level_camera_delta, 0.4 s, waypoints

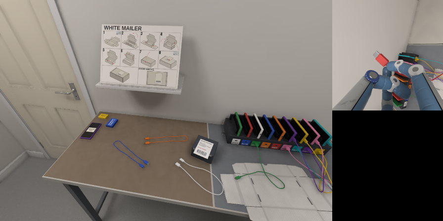R 751 151 280, 58 42 70, -27 91 -33, 13, tips 0 28 102, 5 4 143, -7 3 144. Base. Camera 722, 0 60 80, 100 0 0

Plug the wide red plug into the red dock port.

R500551479497507498496t500500499i489497494m507500498 B500500500
